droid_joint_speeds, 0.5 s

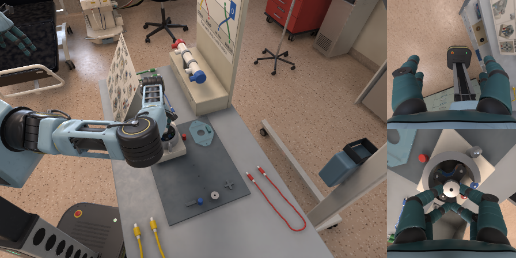R joints 41 105 -55 120 -86 73 42, 337 -444 116, 0 1 -100, -91 41 1, 22, tips 19 -19 130, 19 19 131, -19 5 127, -19 -7 127. L joints 105 35 -72 94 -75 115 -26, 446 138 356, 0 0 -100, 0 -100 0, 112, tips 19 66 131, 19 -66 131, -19 -66 131, -19 66 131. Torso joints 735. Base. Camera -233 -677 848, 62 10 -78, 16 -99 0

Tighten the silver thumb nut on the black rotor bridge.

[-0.08, -0.02, 0.07, -0.14, 0.03, 0.00, 1.98, 0.93, 0.000, 0.000, 0.000, 0.000, 0.000, 0.000, 0.000, 0.000, 0.000, 0.000, 0.000, 0.000, 0.00, 0.00, 0.00, 0.00, 0.00, 0.00, 0.00, 0.00, 0.000, 0.000, 0.000, 0.000, 0.000, 0.000, 0.000, 0.000, 0.000, 0.000, 0.000, 0.000, 0.000, 0.000, 0.000, 0.000]
